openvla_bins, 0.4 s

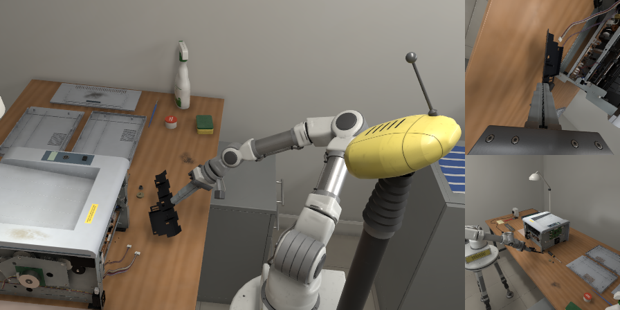R -174 138 1578, -73 57 38, -62 -33 -71, 1. Camera 1180, 8 -80 -60

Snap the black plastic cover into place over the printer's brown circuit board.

134 79 163 152 154 123 0
